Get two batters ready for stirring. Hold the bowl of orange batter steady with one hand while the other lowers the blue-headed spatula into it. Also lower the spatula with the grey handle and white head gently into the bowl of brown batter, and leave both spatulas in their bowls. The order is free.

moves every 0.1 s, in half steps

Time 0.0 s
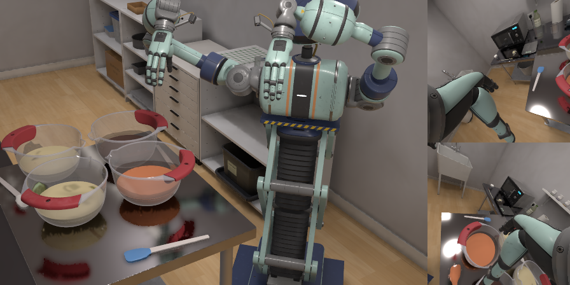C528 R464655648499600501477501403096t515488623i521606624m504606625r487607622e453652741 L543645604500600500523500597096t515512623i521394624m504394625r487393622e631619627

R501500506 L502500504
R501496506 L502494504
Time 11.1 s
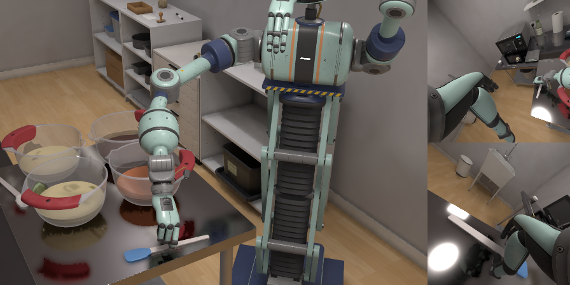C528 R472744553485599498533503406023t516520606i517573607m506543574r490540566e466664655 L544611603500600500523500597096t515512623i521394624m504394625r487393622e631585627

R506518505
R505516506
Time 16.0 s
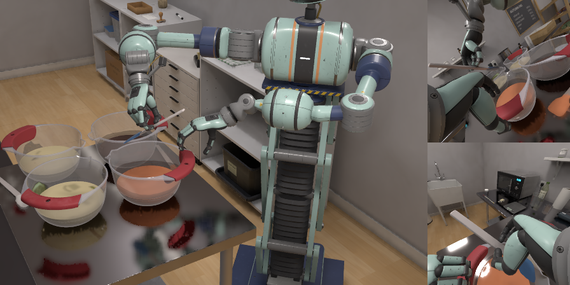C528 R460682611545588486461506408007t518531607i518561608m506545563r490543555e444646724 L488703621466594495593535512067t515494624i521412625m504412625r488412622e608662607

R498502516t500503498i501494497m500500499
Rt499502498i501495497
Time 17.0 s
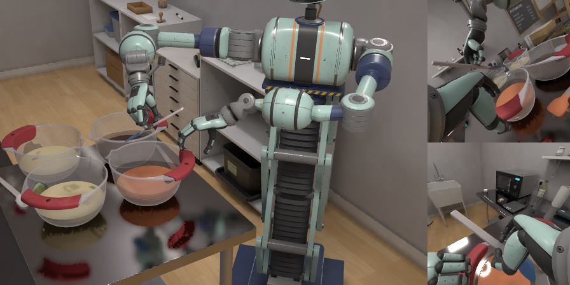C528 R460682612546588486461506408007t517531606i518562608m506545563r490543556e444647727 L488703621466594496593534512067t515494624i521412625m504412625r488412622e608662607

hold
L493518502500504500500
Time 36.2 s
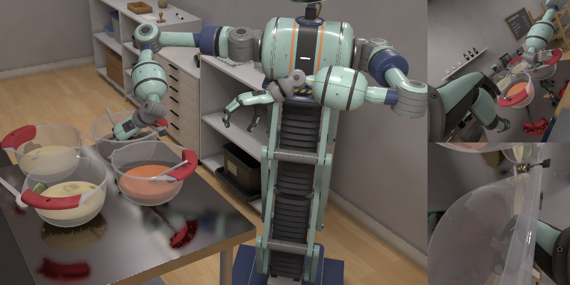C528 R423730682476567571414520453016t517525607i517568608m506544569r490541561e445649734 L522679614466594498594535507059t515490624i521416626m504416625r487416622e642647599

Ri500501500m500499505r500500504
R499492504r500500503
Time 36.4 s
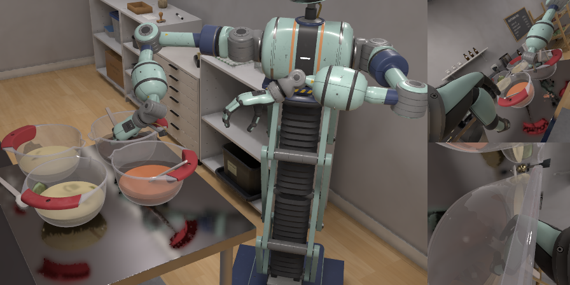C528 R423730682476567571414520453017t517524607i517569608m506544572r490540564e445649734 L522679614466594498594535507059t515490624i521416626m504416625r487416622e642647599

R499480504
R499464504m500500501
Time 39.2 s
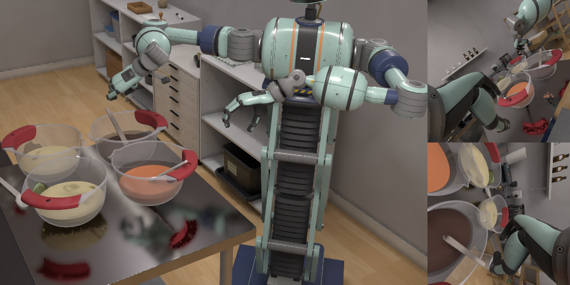C528 R424685675468574559421514440017t517524607i517569608m506543574r490540566e450648747 L522679614466594498594535507059t515490624i521416626m504416625r487416622e642647599

hold
hold
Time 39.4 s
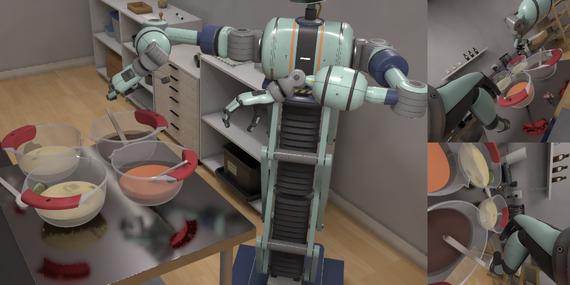C528 R424685675468574559421514440017t517524607i517569608m506543574r490540566e450648747 L522679614466594498594535507059t515490624i521416626m504416625r487416622e642647599

done
